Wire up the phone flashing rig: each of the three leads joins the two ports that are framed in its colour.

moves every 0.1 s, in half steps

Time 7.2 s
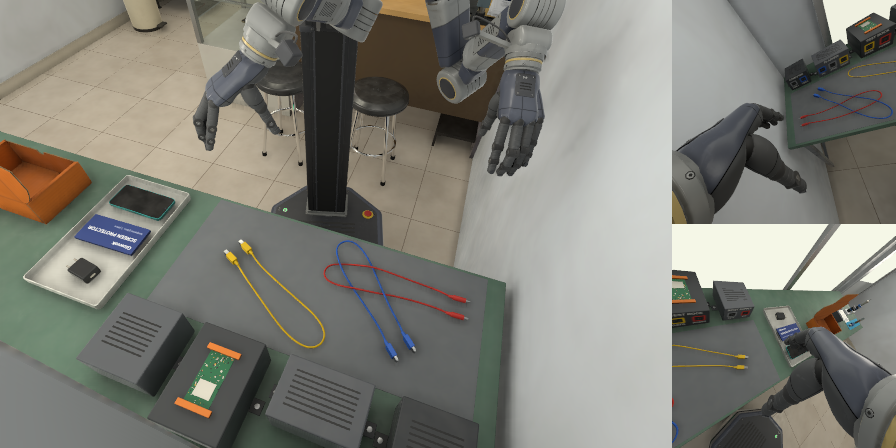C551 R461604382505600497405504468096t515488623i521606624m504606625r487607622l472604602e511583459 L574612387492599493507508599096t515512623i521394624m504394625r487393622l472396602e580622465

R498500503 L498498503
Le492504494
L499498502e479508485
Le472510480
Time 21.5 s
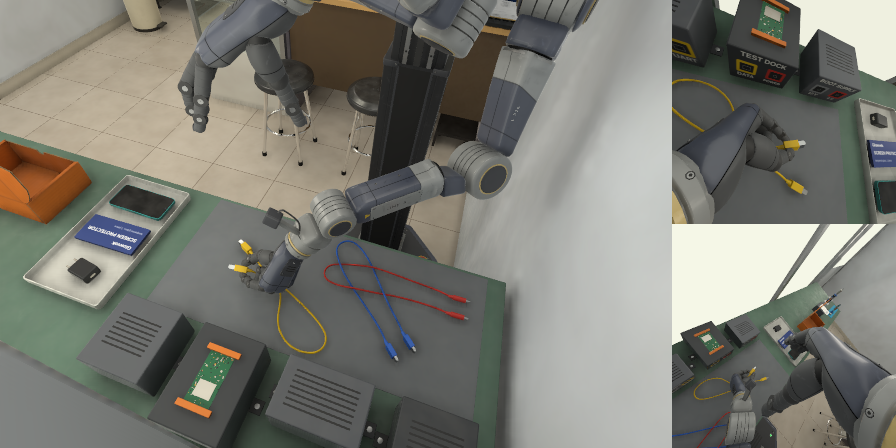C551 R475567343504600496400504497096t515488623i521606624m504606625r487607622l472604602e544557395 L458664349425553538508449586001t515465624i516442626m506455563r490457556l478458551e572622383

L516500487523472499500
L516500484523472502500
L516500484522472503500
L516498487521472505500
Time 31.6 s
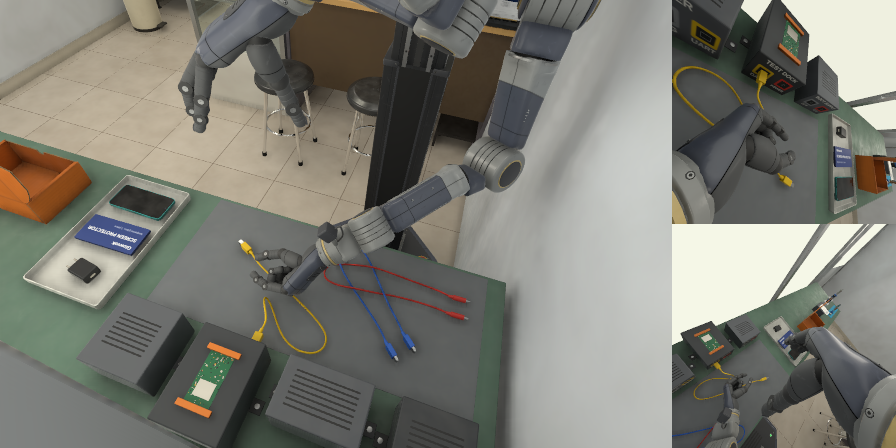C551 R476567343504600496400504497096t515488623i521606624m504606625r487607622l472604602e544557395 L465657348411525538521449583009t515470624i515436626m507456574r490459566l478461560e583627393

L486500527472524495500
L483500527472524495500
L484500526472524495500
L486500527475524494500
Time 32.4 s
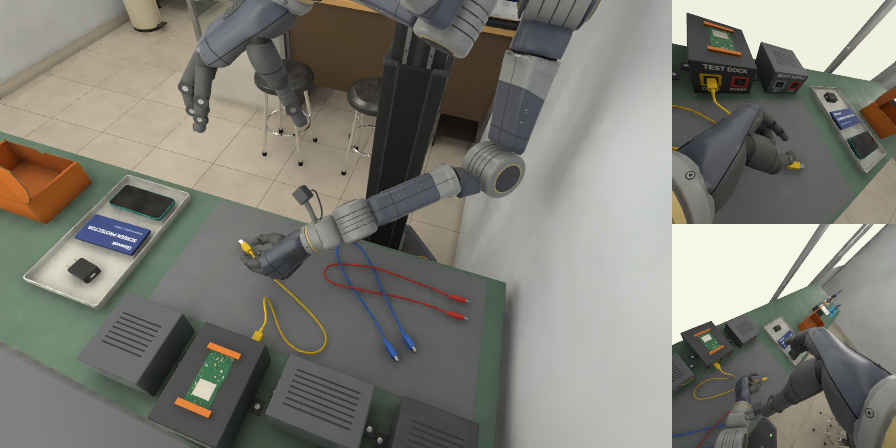C551 R476567343504600496400504497096t515488623i521606624m504606625r487607622l472604602e544557395 L459659360431551551550483585009t515470624i515436626m507456574r490459566l478461560e580625387

L485502528473524496500
L485504528472524495500
L485506528472522495500
L484510530473522496500
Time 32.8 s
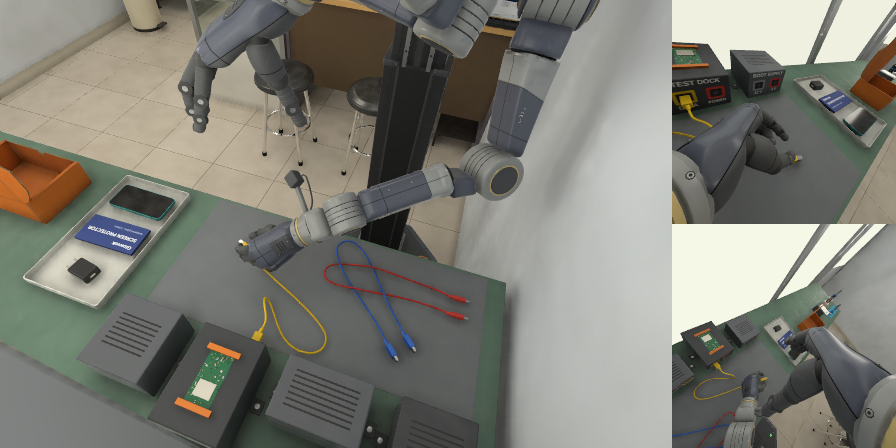C551 R476567343504600496400504497096t515488623i521606624m504606625r487607622l472604602e544557395 L456661366442565550564498577009t515470624i515436626m507456574r490459566l478461560e578623383

L486518527476520496500
L492528519485514497500
L496532509494506498500
L500520503
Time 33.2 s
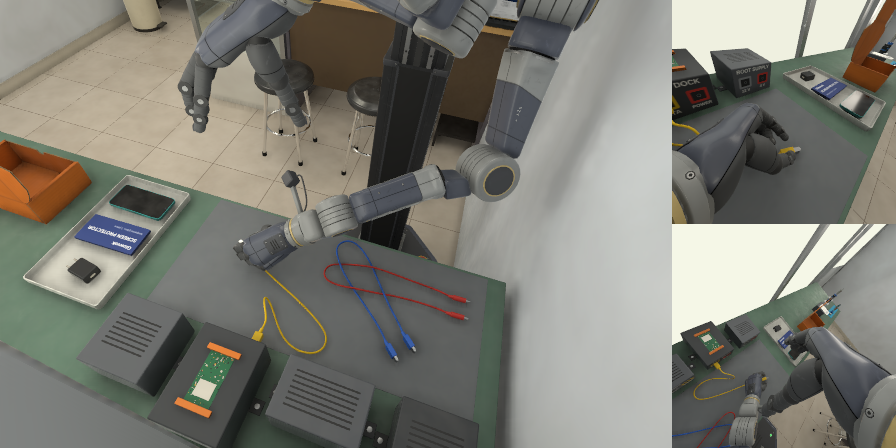C551 R475567343504600496400504497096t515488623i521606624m504606625r487607622l472604602e544557395 L454667369448570549571503570009t515470624i515436626m507456574r490459566l478461560e575621381

hold
L502500501
hold
L500500503
L500506503498500499500
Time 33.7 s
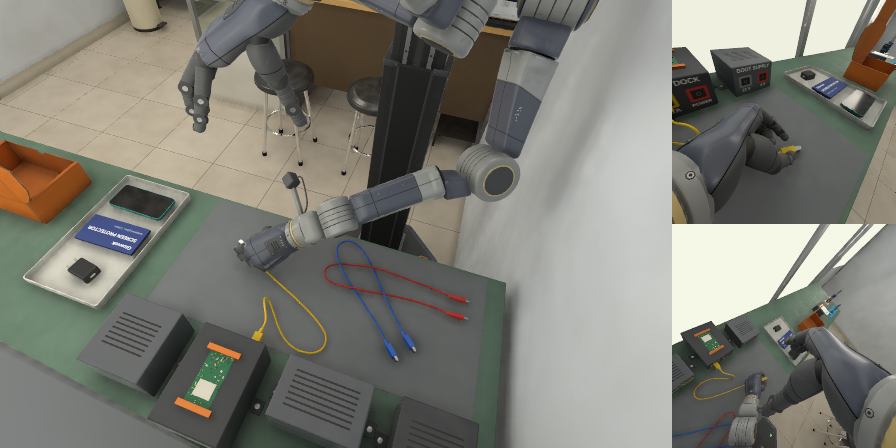C551 R476567343504600496400504497096t515488623i521606624m504606625r487607622l472604602e544557395 L455668369448570549571503571009t515470624i515436626m507456574r490459566l478461560e575621381

L500514503
L500518503
L500518500e497496490
L500516500e497494490
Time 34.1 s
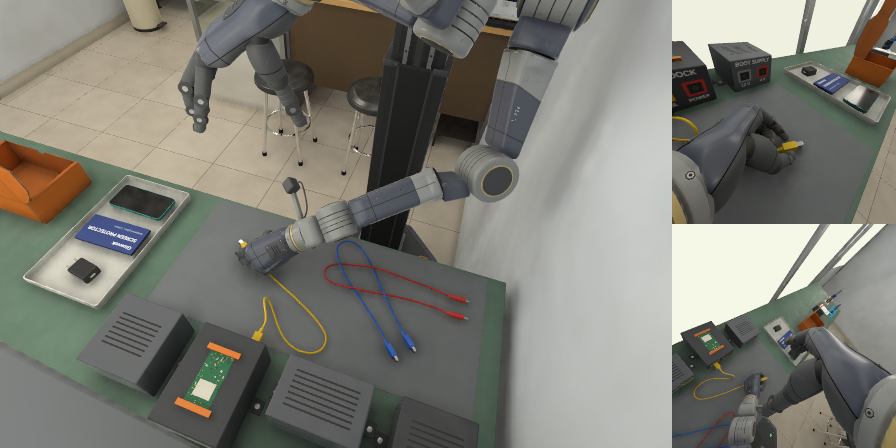C551 R476567343504600496400504497096t515488623i521606624m504606625r487607622l472604602e544557395 L455672369449571548571503571009t515470624i515436626m507456574r490459566l478461560e574621380

L502512501e496496495
L500506503e498498499
Le498500499
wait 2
Lt499495500i500506500
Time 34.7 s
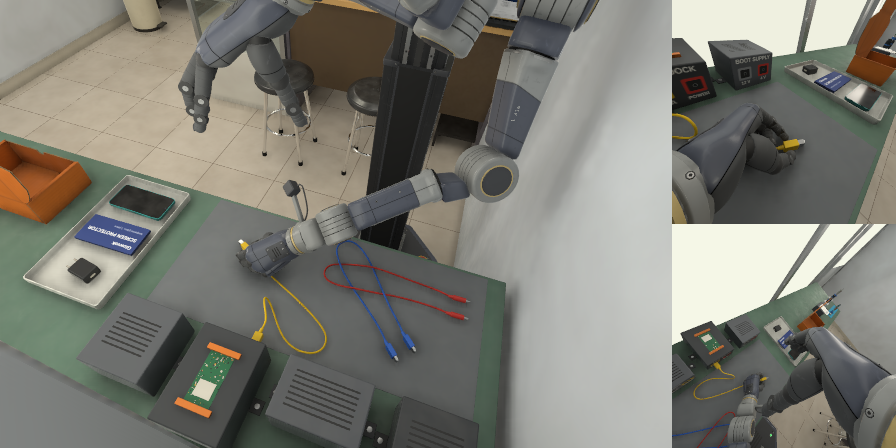C551 R476567343504600496400504497096t515488623i521606624m504606625r487607622l472604602e544557395 L455673368448571548571503571009t515470624i515436626m507456574r490459566l478461560e574621380

hold
Lt500495500i501507500
Lt499494500i501507500
Lt500496499i501504499
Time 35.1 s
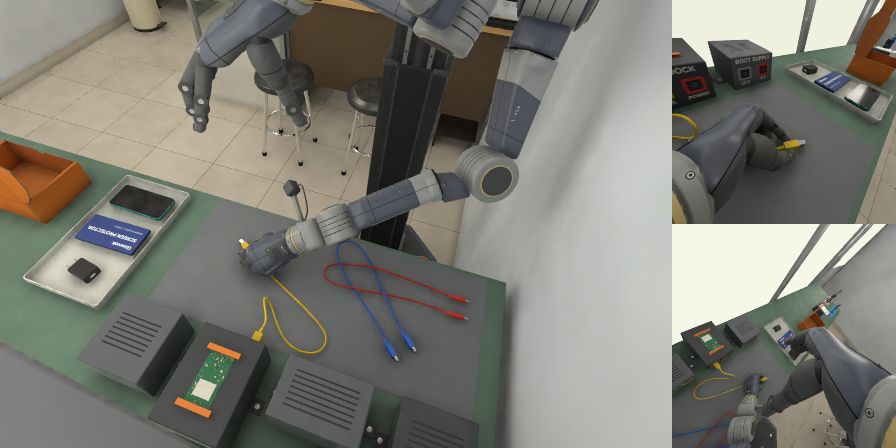C551 R476567343504600496400504497096t515488623i521606624m504606625r487607622l472604602e544557395 L455673368448571548571503571003t516467625i516442627m507456574r490459566l478461560e574621380

Lt500492497i501508496m500500499r500500498l501500499
Lt500487495i502512494m500500497r500500497l501500497
Li502511496
Lt500492497i501506498m500500497r500500497l501500497
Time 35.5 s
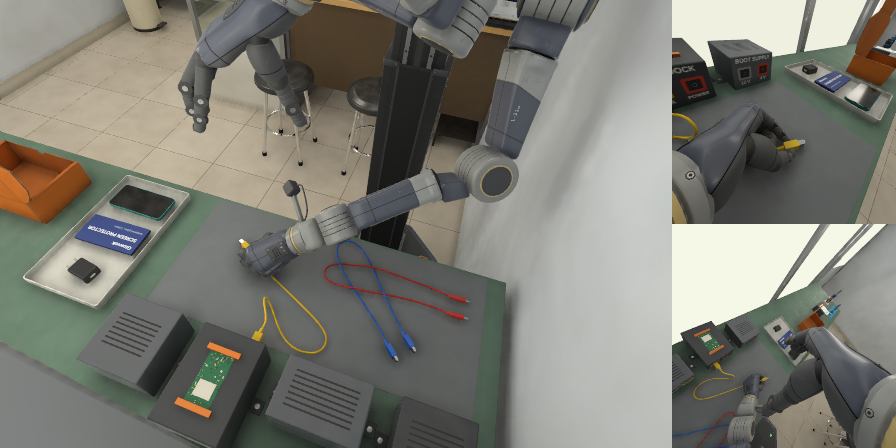C551 R476567343504600496400504497096t515488623i521606624m504606625r487607622l472604602e544557395 L455673369449571548571503571001t516466624i516443625m507456572r490460563l479461557e574621380

Lt500494499i501505499m500500497r500500497
Lm500500497l500500498
Lm500500497r500499498l500499498
Lm500500497r500499498
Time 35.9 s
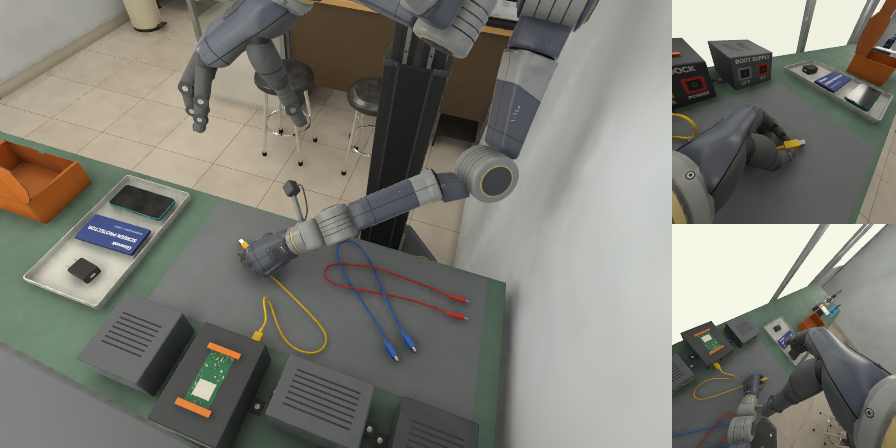C551 R476567343504600496400504497096t515488623i521606624m504606625r487607622l472604602e544557395 L455673368448571548571503571002t516466625i516442626m507456568r490459560l479460554e574621380

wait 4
L499500504
hold
Lt500494498i501507498
Lt500493497i501508497r500499499l500500499
Lt500492497i501510497m500499499r500499498l500499498
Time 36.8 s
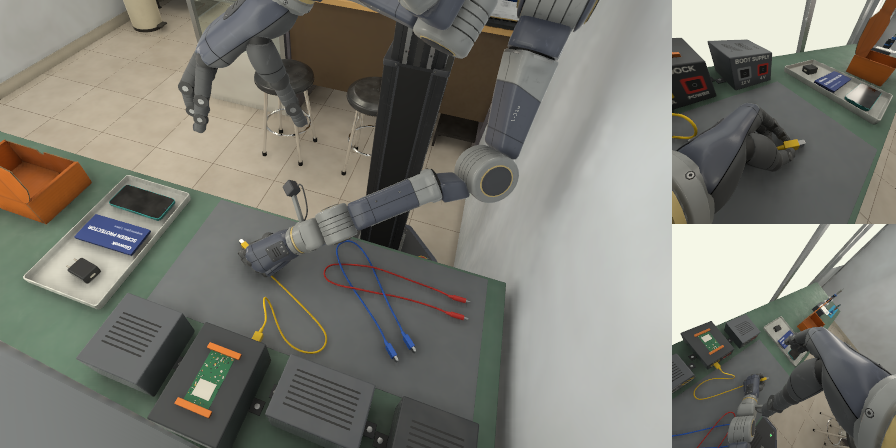C551 R476567343504600496400504497096t515488623i521606624m504606625r487607622l472604602e544557395 L455673369449571548571503571001t516466624i516442626m507456566r490459559l479459554e574621380

L500498503t500493498i501508497
L502480501500498500500t500490497i501511496m500499498
L504462498503494500500t501489497i502511496r499499499
L511462488511484498500m500500498l500500499
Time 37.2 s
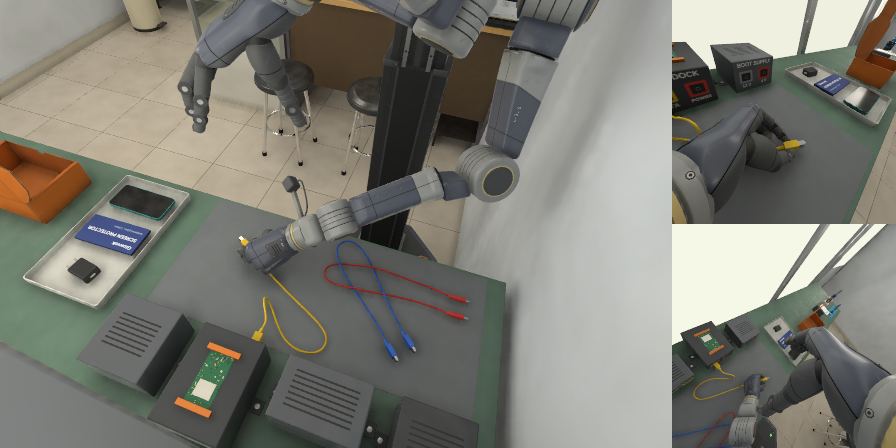C551 R475567343504600496400504497096t515488623i521606624m504606625r487607622l472604602e544557395 L455670368448571548569502572002t515466624i516443625m507455564r490458557l478459552e575622381

L519472479518476495500r500499499
L524482476522472493500
L526488474522472493500
L524494476522472493500
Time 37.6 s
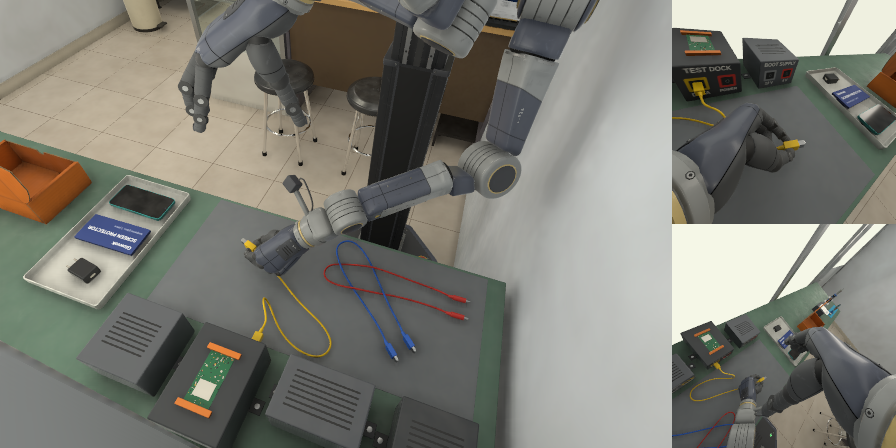C551 R476567343504600496400504497096t515488623i521606624m504606625r487607622l472604602e544557395 L460665363441566547554488584002t516466624i516443626m507455563r490457556l478459551e578624387

L523496477525472493500
L523496477523472494500
L525498478522472493500
L525500478522472493500
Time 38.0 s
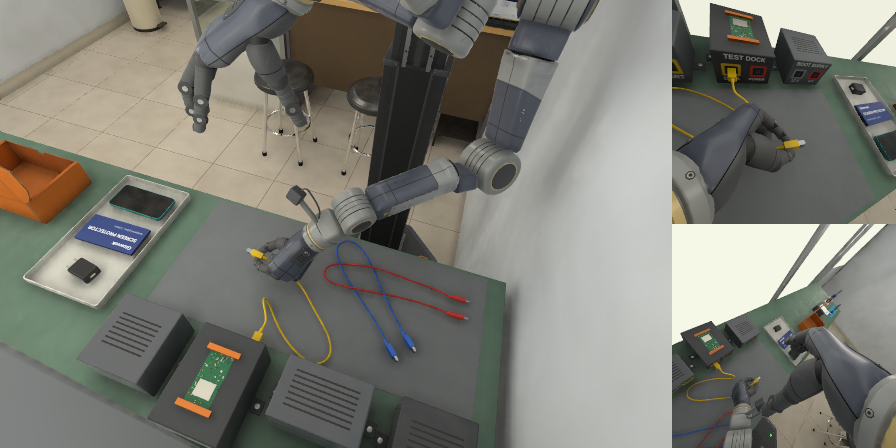C551 R476567343504600496400504497096t515488623i521606624m504606625r487607622l472604602e544557395 L465664357434560545534470589002t516466624i516443626m507455563r490457556l478459551e580626390

L522498479522472493500
L522498479523470494500
L523498477522470496500
L525498478524472497500
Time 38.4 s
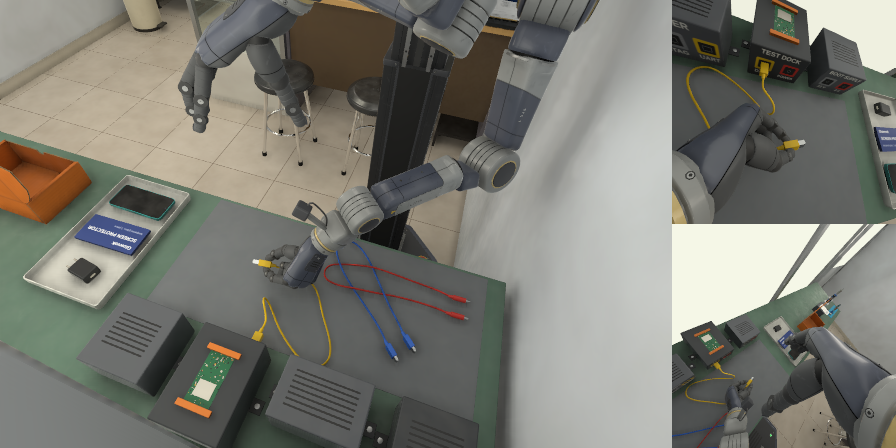C551 R476567343504600496400504497096t515488623i521606624m504606625r487607622l472604602e544557395 L470664352427555539512453588002t516466624i516443625m507455563r490457556l478459551e580627393

L526498477523472499500
L526500477522472501500
L525500478523472502500
L526498477522472503500
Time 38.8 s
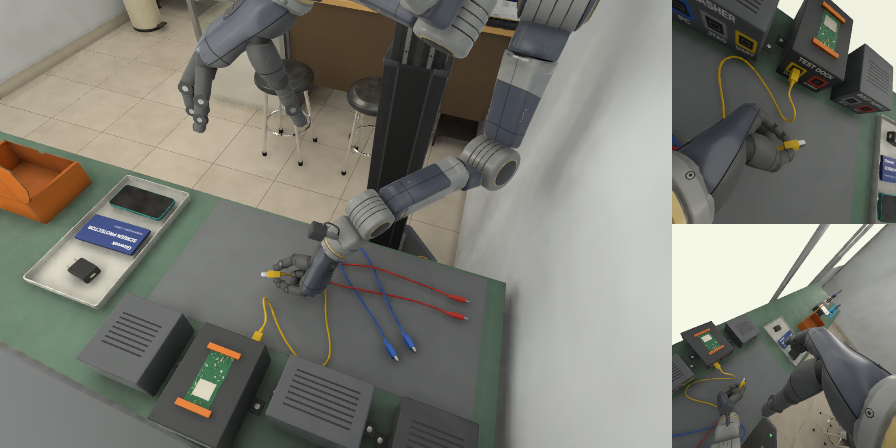C551 R476567343504600496400504497096t515488623i521606624m504606625r487607622l472604602e544557395 L475664346419549532494438578002t516466624i516443625m507455563r490457556l478459551e581627394

L526498477522472503500
L523500477523472506500
L525500478521472508500
L525500478520472509500
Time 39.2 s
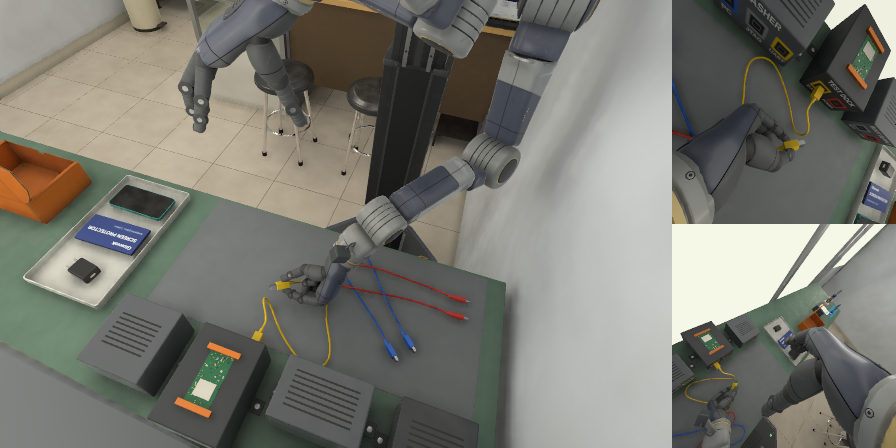C551 R476567343504600496400504497096t515488623i521606624m504606625r487607622l472604602e544557395 L481663340411540521481425564002t516466624i516443625m507455563r490457556l478459551e583628397

L525500478519472511500
L524500480519472511500t502488496r499500499
L524500480520472514500
L523498482518472515500
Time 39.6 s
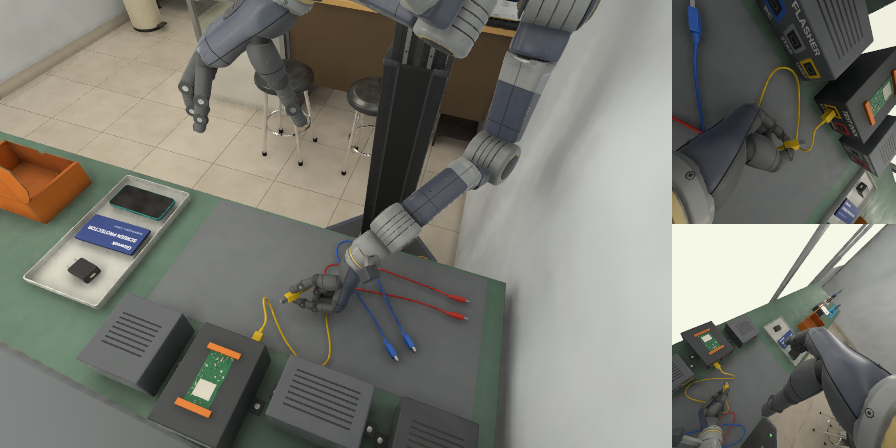C551 R476567343504600496400504497096t515488623i521606624m504606625r487607622l472604602e544557395 L486663335405529506477415547002t516465624i516443626m507455563r490457556l478459551e584628400

L523500482517470514500
L523500482517470514500
L521500481518472515500
L521500481518472515500
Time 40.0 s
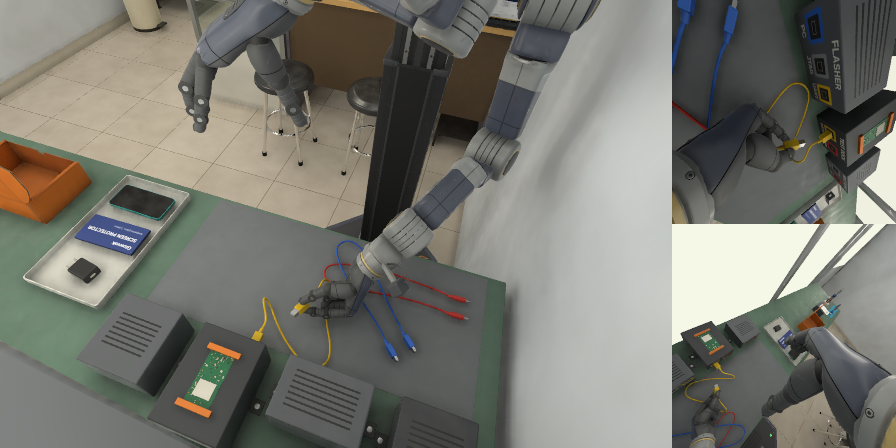C551 R476567343504600496400504497096t515488623i521606624m504606625r487607622l472604602e544557395 L491663329402518488479407529001t516465624i516442626m507455563r489457556l478459551e586629403

L521502481518472515500
L519500479516472516500
L521502478516472516500
L519504477517472514500
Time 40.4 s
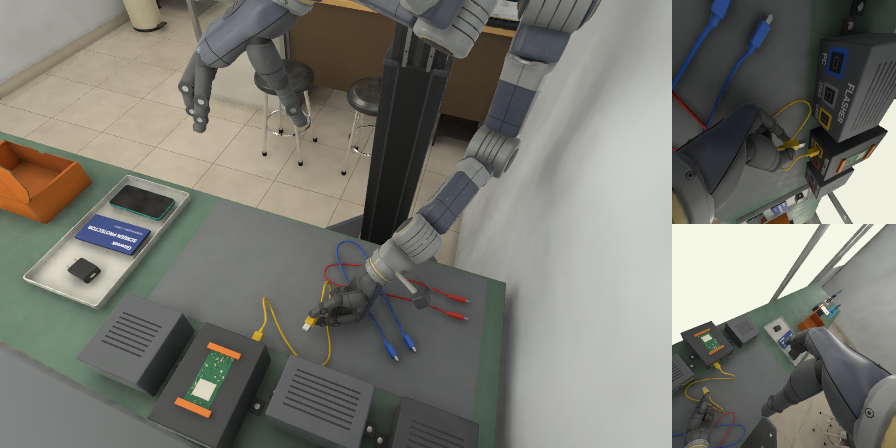C551 R476567343504600496400504497096t515488623i521606624m504606625r487607622l472604602e544557395 L496663323405510469486402512001t516465624i516442626m507455563r489457556l478459551e587629406

L514506473515474513500
L505512472510484510500
L498516472505492506500
L497510483
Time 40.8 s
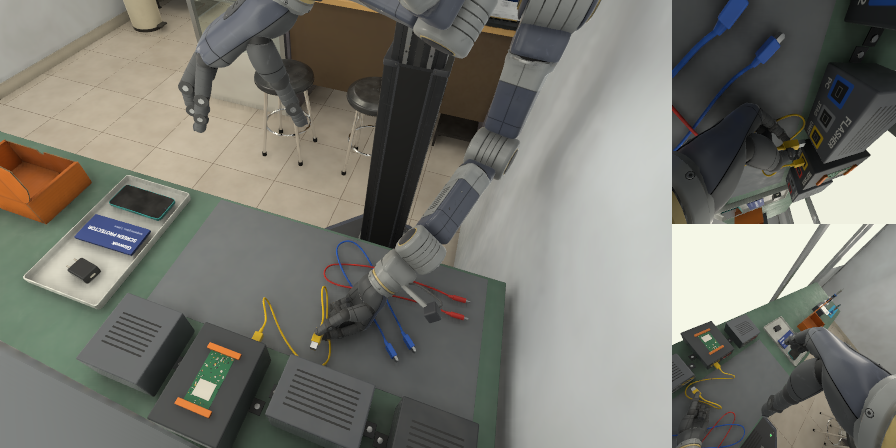C551 R476567343504600496400504497096t515488623i521606624m504606625r487607622l472604602e544557395 L497666316410506457493400502001t516465624i516442626m507455563r489457556l478459551e585629403

L499502494
L500500503
hold
L499498502
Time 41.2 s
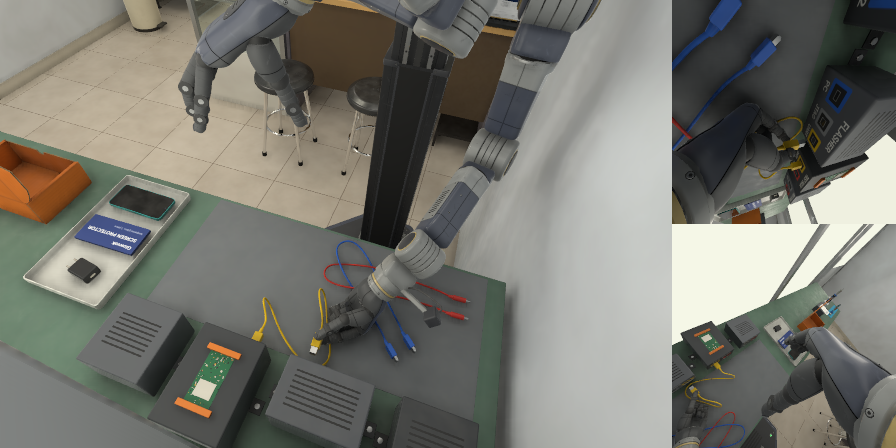C551 R476567343504600496400504497096t515488623i521606624m504606625r487607622l472604602e544557395 L497666316410505457493400502001t516465624i516442626m507455563r489457556l478459551e585629403

L495500494506502499500
L489502488510504500500
L490500483507504500500
L493500485
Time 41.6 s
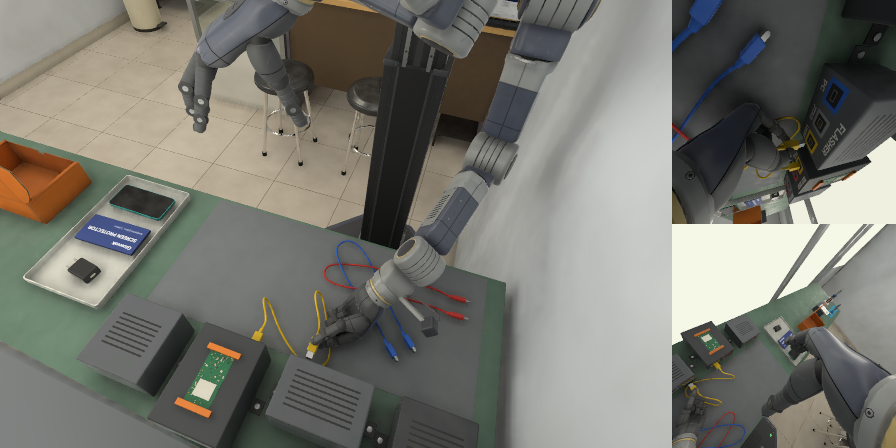C551 R476567343504600496400504497096t515488623i521606624m504606625r487607622l472604602e544557395 L496667313409508459493400497001t516465624i516442626m507455563r489457556l478459551e583628398

L496498492
L498498499500500500500
hold
hold
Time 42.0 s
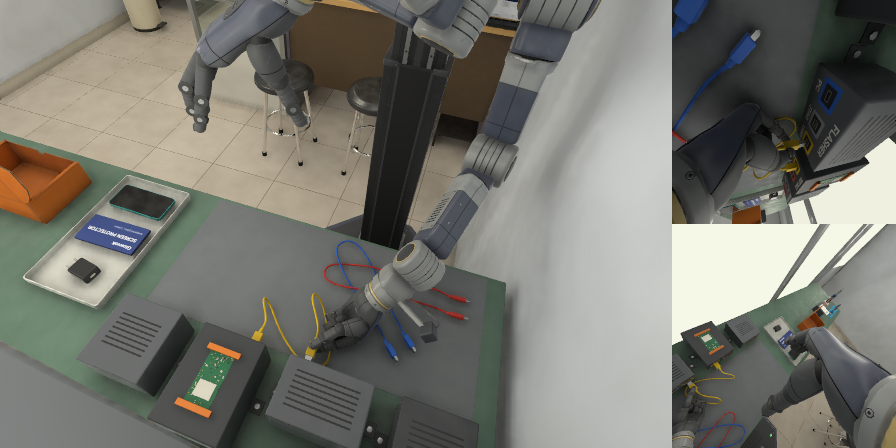C551 R476567343504600496400504497096t515488623i521606624m504606625r487607622l472604602e544557395 L495667312409508459493400497001t516465624i516442626m507455563r489457556l478459551e583628397

hold
L498498499t502490497
L498498496e502496487
L496498495
L496498495
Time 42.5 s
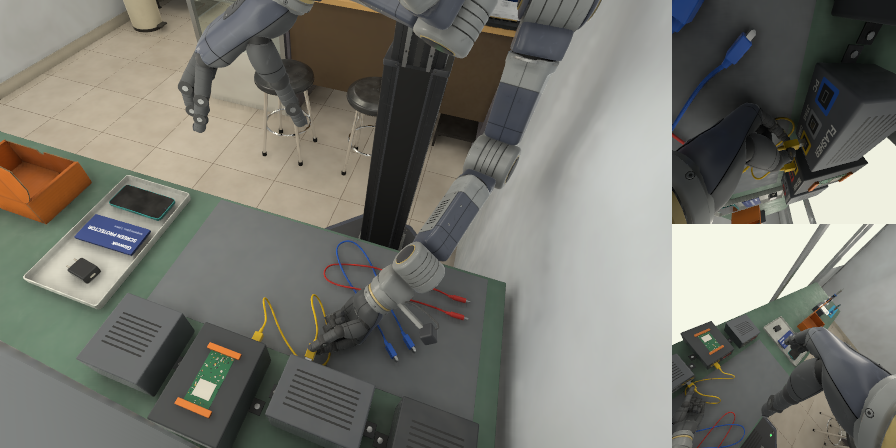C551 R476567343504600496400504497096t515488623i521606624m504606625r487607622l472604602e544557395 L495667311409508459493400497002t517465624i516442626m507455563r489457556l478459551e583627395

L495496494
L496496492
L496496492t501488497i501512496
L497494490t502486495i502515494
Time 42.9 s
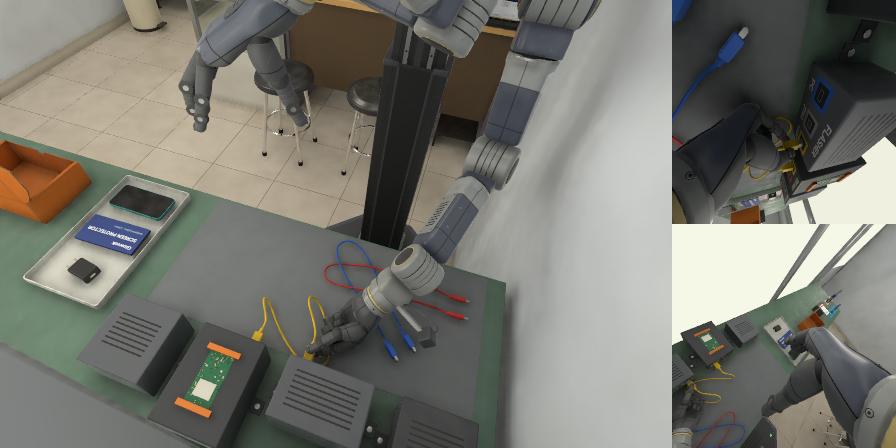C551 R476567343504600496400504497096t515488623i521606624m504606625r487607622l472604602e544557395 L494667309409508459493400497002t516465624i516442626m507455563r489457556l478459551e582627393

L495494489t503483494i503517493
Lt503481493i504519492
L497494493t503480493i504522491
Lt504478491i504524489
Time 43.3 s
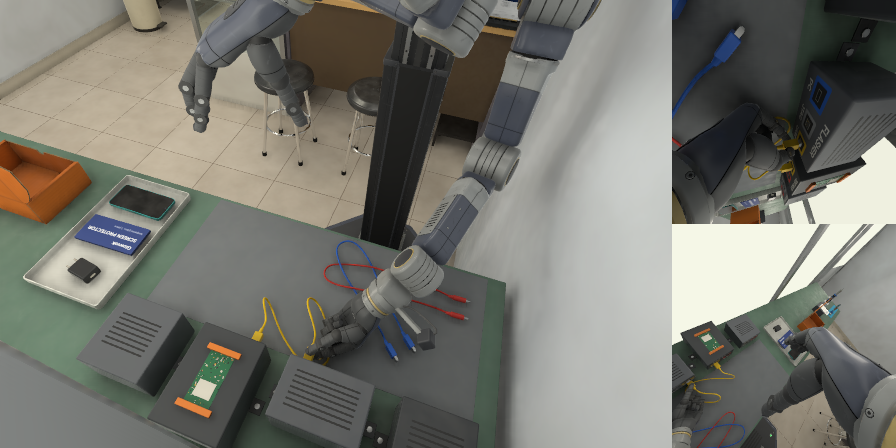C551 R476567343504600496400504497096t515488623i521606624m504606625r487607622l472604602e544557395 L494667309409508460492400496000t516464624i518442626m507455563r489457556l478459551e582626393

L497492493i502525488
Li504525489
Li505524489
L497494493t505474489i506528486
L495490489t504473488i506530485
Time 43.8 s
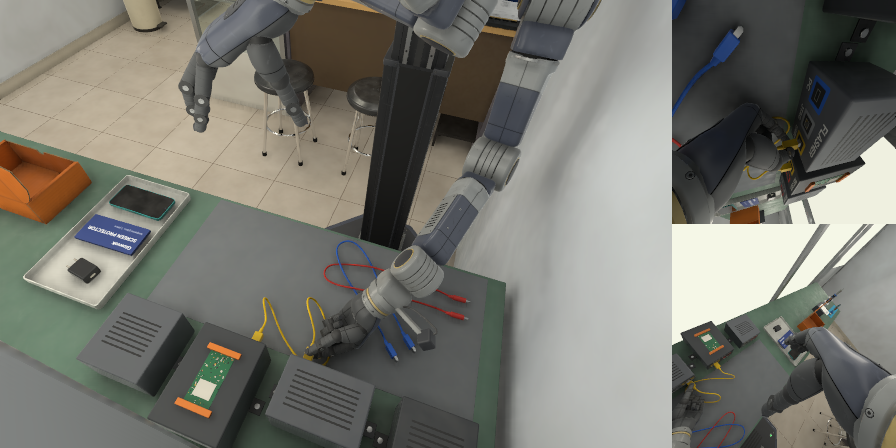C551 R476567343504600496400504497096t515488623i521606624m504606625r487607622l472604602e544557395 L494666309409508460492400497000t516464624i516442625m507455563r489457556l478459551e582626392

L496488485
L494486481
L492484480t505473488
hold
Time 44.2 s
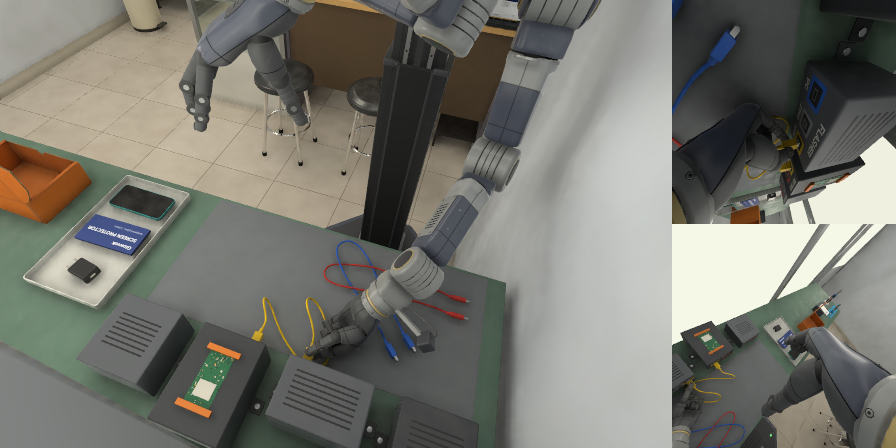C551 R476567343504600496400504497096t515488623i521606624m504606625r487607622l472604602e544557395 L494666308409509460492400496000t515463623i516441626m507455563r489457556l478459551e581626391

Lt504473487
hold
hold
L495486479
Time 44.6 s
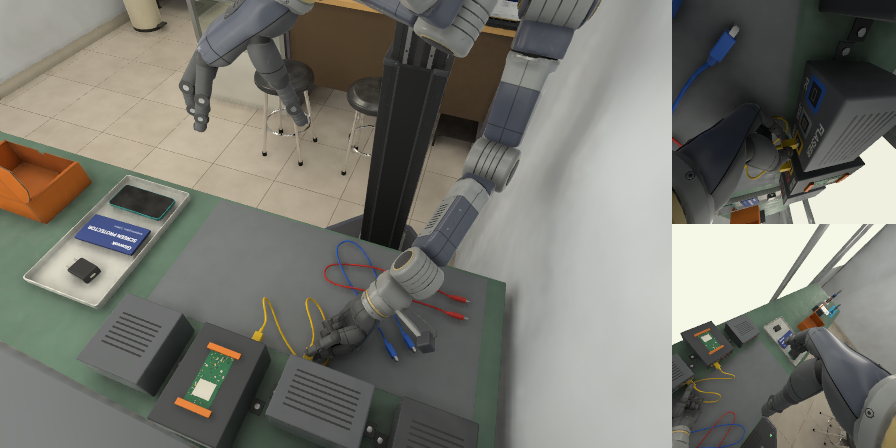C551 R476567343504600496400504497096t515488623i521606624m504606625r487607622l472604602e544557395 L494666308409509460492400496000t514462623i516441626m507455563r489457556l478459551e581626391

L494486477
L495486479
hold
hold
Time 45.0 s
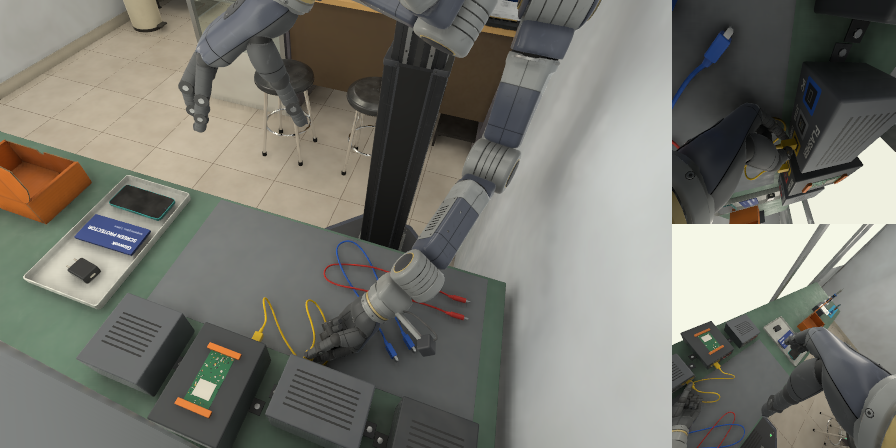C551 R476567343504600496400504497096t515488623i521606624m504606625r487607622l472604602e544557395 L494666307409509460492400495000t514462623i515440626m507455563r489457556l478459551e581626390

L497492493t502487495i503517494
L499498502t500501500i500501500
L499500504t500501500i500499500
Lt500502500i500497500
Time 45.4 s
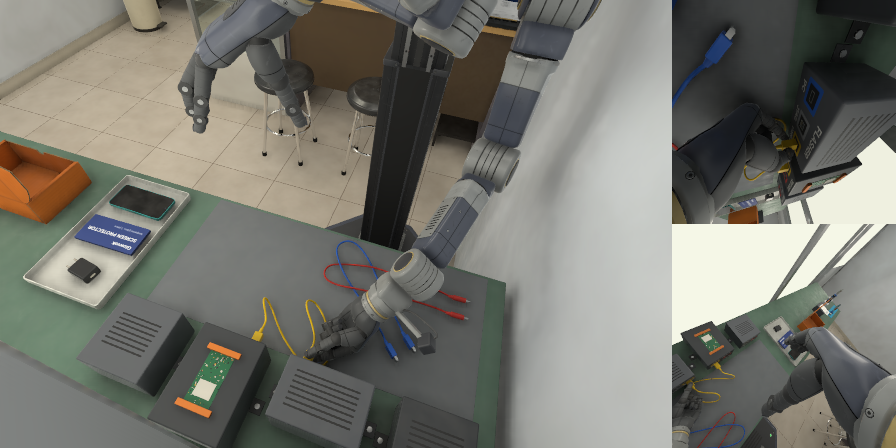C551 R476567342504600496400504497096t515488623i521606624m504606625r487607622l472604602e544557395 L494666307409508459493400497002t514464623i515439626m507455563r489457556l478459551e581626391

Lt500502500i500497500
Lt500502500i500497500
Lt500502500
Lt501502500m500502503r500502504l500500503
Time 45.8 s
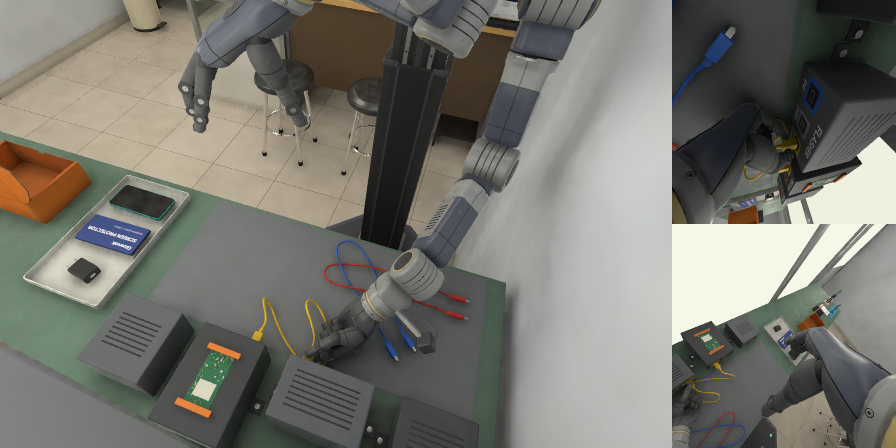C551 R476567343504600496400504497096t515488623i521606624m504606625r487607622l472604602e544557395 L494666307409508459493400497006t514466623i515436626m507455563r489457556l478459551e581626392

Lt501502501i500501499m500503505r500501504l500501503
Ri499500500m500493500r500499500 Lt501502501m499500506r500502507l501502506
Ri497500500m500467494r500480501l501492504 Lm500500504l501501503
Ri495500500m501445473r501448487l503463506 Lr500500503l500500503
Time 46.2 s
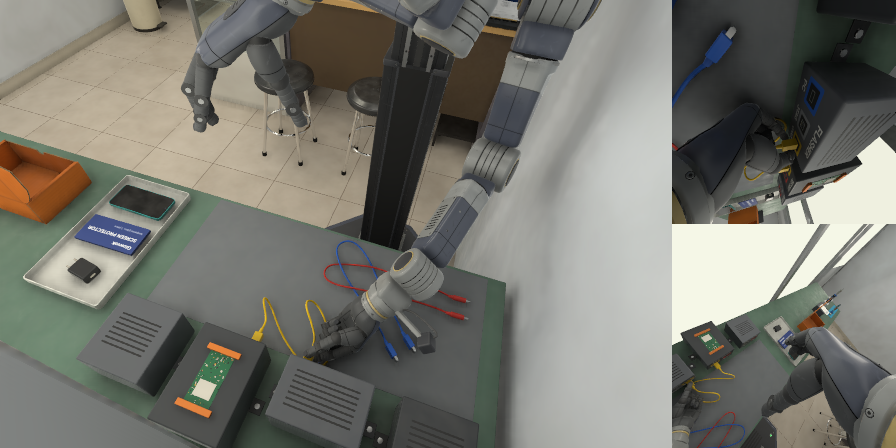C551 R476567343504600496400504497091t515488623i519606624m504583623r487593623l472599605e544557395 L494666307409508459493400497007t515469624i516436625m507457569r490460563l478460556e581626392

Ri495500500m502450457r502438457l507439486 Lt500501500m500500502r500500502l500500502
Rm502473461r502459447l506447460 Lm500500502r500500502
Rr502487461l504474456
Rm500498493r501499488l500496474 Lm500500502r500500502l501500501
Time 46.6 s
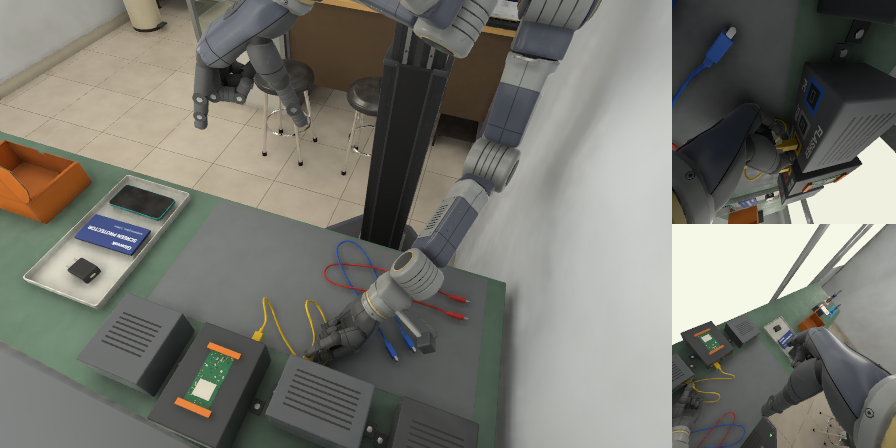C551 R476567343504600496400504497072t515488623i515605624m506544579r490540569l479538567e544557395 L494666307409508459493400497008t515470624i516436625m507457571r490460565l478460558e581626392

Rm500499495r500500498l500500492 Lm500500502
Rr500500498l501500498 Lm499500502
Rr500500496l501501496 Lm499499502
Rm500500499r500500498l500501497
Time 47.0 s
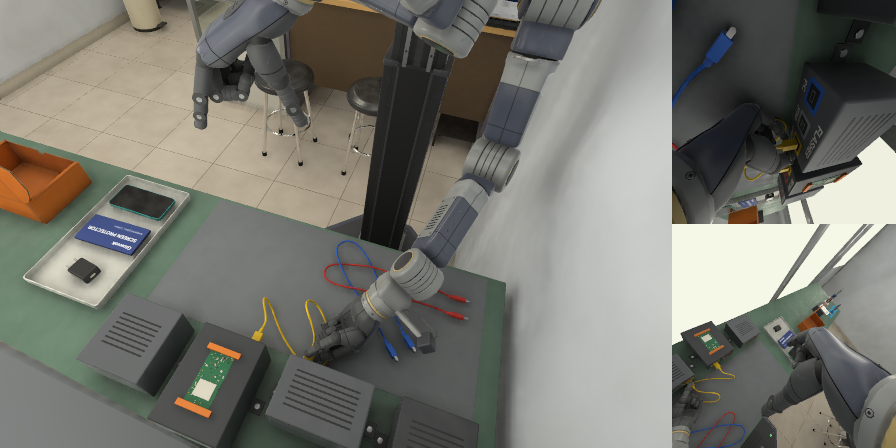C551 R476567343504600496400504497071t515488623i515605624m506543575r490540567l479539561e544557395 L494666307409508459493400497008t515469624i516436625m506457574r490459566l479460559e581626392

Rr500500499l500500498
Rl500500499
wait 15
Rt500508502i500486502 L527490504
R500502503t500512502i500483502 L551478507
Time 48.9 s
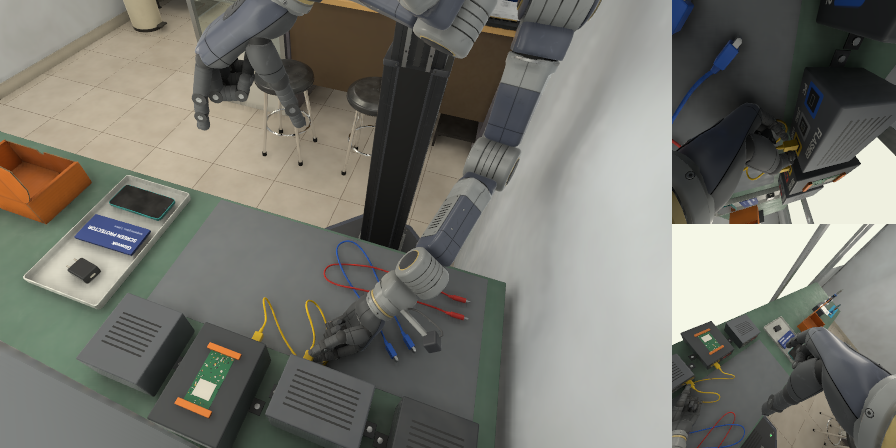C551 R475567342504600496400504497063t515492624i515597625m506543575r490540566l479539560e544557395 L498665307409508459493400497008t515469624i516436625m506456574r490459566l479460559e582627393

R514522498494498498500t500512501i500485501 L551448511
R529546491488494499500t500511500i500489500 L541420519500498500500
R536564486484492499500t500509500i500489500e524548536 L543408523500494500500
R541574483482490497500t500510500i500489500e525554544 L548408522500490500500
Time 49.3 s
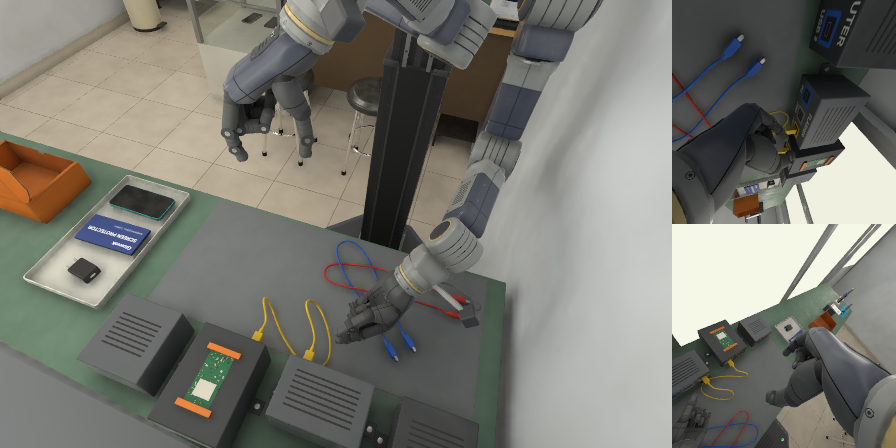C551 R482578339506599487400505491041t515506625i515581626m506543575r490540566l479539560e547564400 L508648311410508456493400497008t515470624i516436625m506456574r490459566l479460559e586628401

R545580481481490496500t500510500i500489500e522560549 L555410519499488502500
R547584482480490498500t500509500i500488500e516564553 L558412519499488502500
R548584480480488498500t500509500i500488500e510566556 L559414520500486500500
R548584480481488496500t500509500i500494500e504566554 L561416521500486500500
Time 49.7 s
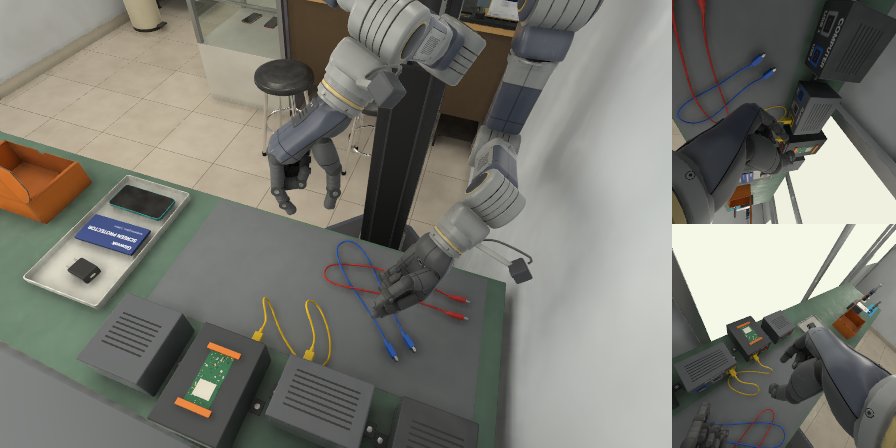C551 R493597334510596473402505482022t515517625i515567626m506543574r490540566l479539560e551579412 L521629315415508448493400496008t515470624i516436625m506456574r490459566l479460559e588629407

R545584481481490496500t500510500i500495500e498564555 L559414520500486500500
R545584481481490496500t500508499e493564556 L559414520500486500500
R547584479481490496500t501513497i502485496m500500499r500500499l500500499e487560554 L561414518499486502500
R547586479480490498500t500503500i500499500m500501500l501500500e480560552 L561416518499486502500
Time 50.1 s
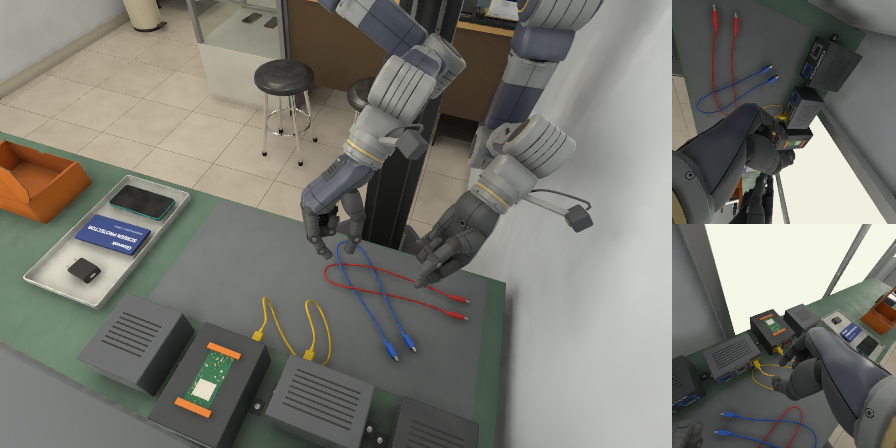C551 R504616328515591461404504474005t516530623i516557624m506543574r490540566l479539559e549592424 L536611318421508439494400495008t515470624i516436625m506456574r490459566l479460559e588629407

R548584480480488498500t500507499i501494498m500500499l500500499e476558552 L558416519500486500500
R548584480481488496500t501518494i502485493m500500497r500500497l500500498e471554545 L553420518500486500500
R547584479479490495500t499500501i499505501m500499500r500500501l500500501e465550539 L548430514500488500500
R545586481479490495500t499494502m500500501r500500501l500500501e464546534 L540442513500492500500
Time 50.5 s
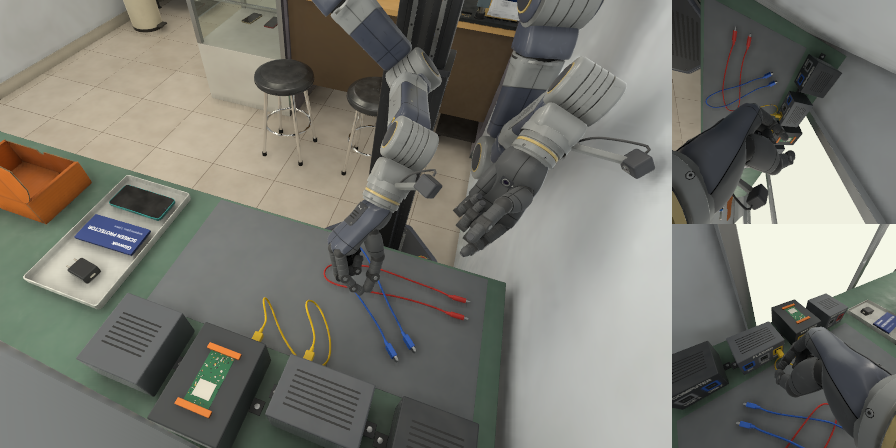C551 R515635322521583448406502466000t515536623i516555624m506543573r490540565l479539559e543605434 L548595322427508432494400494008t515470624i516436625m506456574r490459566l479460559e587628398

R545586481481488496500 L521466508
R544584479481488499500 L505488503499498502500
R543582481482490497500
R539578483483492496500 L498498503
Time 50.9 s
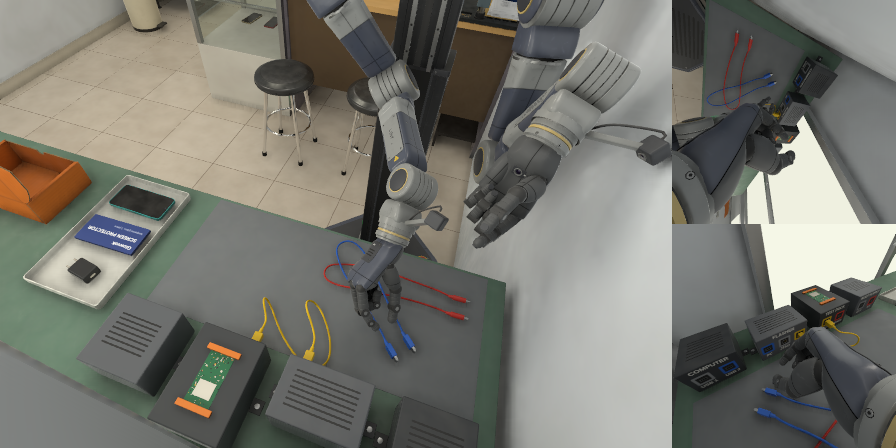C551 R525653317527575440409498458008t515530624i515563626m506544574r490540566l478539559e534613439 L549593322428507431495400495008t515470624i516436625m506456574r490459566l479460559e587627394

R529568486485494497500
R521560491490494498500
R512550496
R504538501e492504490
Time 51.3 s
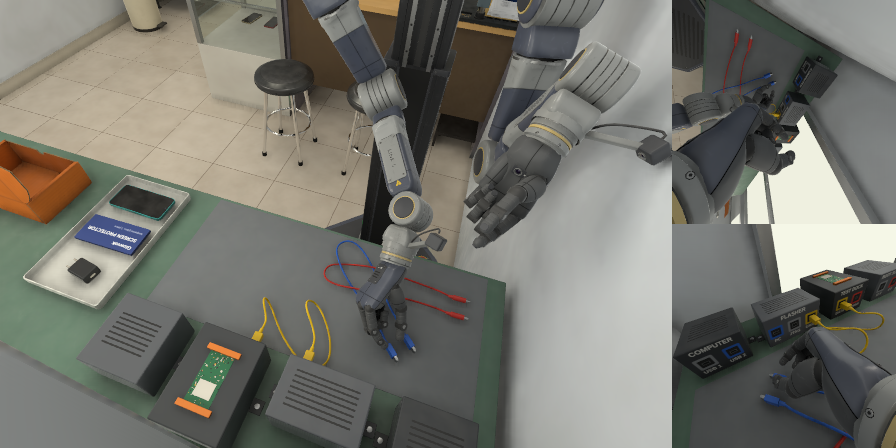C551 R530666315530571436411497455008t515530624i515563626m506544574r490540566l478539559e528617437 L549593322428507431495400495008t515470624i516436625m506456574r490459566l479460559e587627394

R500520503e499500494
Re500500497
hold
hold
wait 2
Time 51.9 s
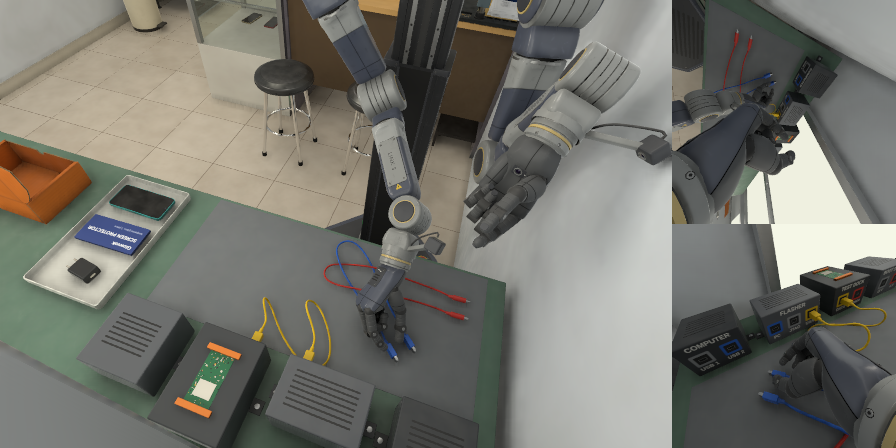C551 R530668315530571436411497455008t515530624i515563626m506544574r490540566l478539559e528617436 L549593322428507431495400495008t515470624i516436625m506456574r490459566l479460559e587627394

R497496500
hold
hold
hold
R499506502497500500500
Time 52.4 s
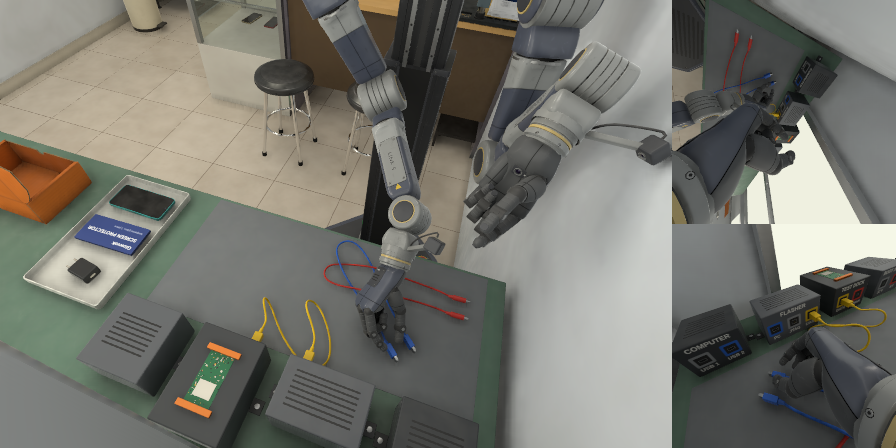C551 R530667315530571436411497455008t515530624i515563626m506544574r490540566l478539559e528617436 L549593322428507431495400495008t515470624i516436625m506456574r490459566l479460559e587627394

R499514502
R499518502
R499518502
R499516502
